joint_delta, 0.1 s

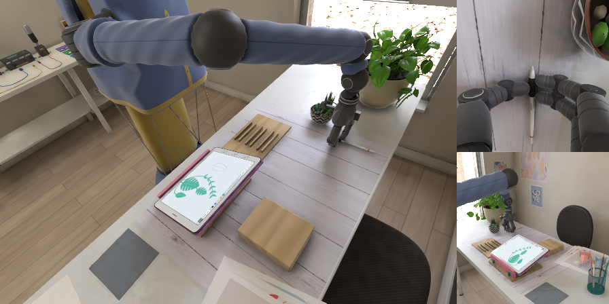R joints 100 -5 -114 72 -70 17 76, 809 217 4, -1 0 -100, -5 100 0, 8, tips 0 -17 159, 15 13 160, -15 15 160. Torso joints 548. Base. Camera 1013 -506 698, -53 45 -72, 73 67 -12

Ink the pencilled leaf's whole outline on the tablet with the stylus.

R499500500500500500500492t500509494i500493495m500493496 B500500500
